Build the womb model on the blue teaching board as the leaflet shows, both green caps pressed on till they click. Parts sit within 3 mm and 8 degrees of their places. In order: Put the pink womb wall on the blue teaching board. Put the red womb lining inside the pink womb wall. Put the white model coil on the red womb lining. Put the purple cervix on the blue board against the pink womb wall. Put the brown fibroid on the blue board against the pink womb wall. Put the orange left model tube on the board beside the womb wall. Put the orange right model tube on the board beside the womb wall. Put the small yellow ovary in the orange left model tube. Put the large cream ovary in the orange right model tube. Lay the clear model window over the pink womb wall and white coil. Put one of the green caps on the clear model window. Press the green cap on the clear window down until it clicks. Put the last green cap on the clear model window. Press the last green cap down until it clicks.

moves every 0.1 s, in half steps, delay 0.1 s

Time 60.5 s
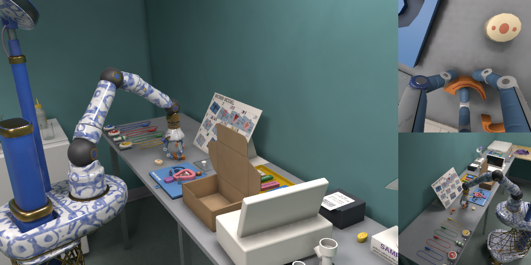C520 R462686691500600500452500588031t500477647i520512647m479512647e403579655

Rt500505500i495497500m505497500
Rt500505500i495497500m505497500
Rt500505500i495497500m505497500
Rt500501500i498499499m502499499
Rt500504498i495497497m506497497
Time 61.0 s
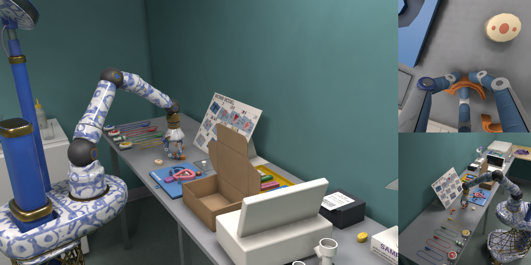C520 R462686691500600500452500588016t500484647i514508648m485508648e403579655

Rt500507496i491495494m510494494
Rt500509495i488493493m513493493
R500488500i489494494
R500468500
R501454494500520500500t500507497
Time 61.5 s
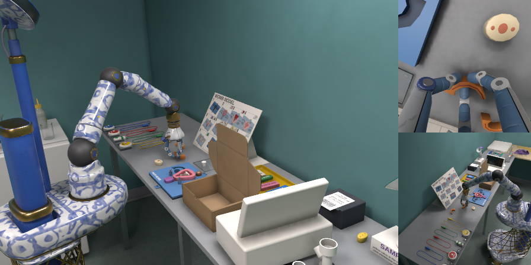C520 R462684691500600500452500588014t500485646i513507646m486508647e403578654

R502450489500554500500e476488495
R503458483501580502500e473492500
R505470479501590502500i491500497
R509480471498594501500m511492493
R508488467498594501500
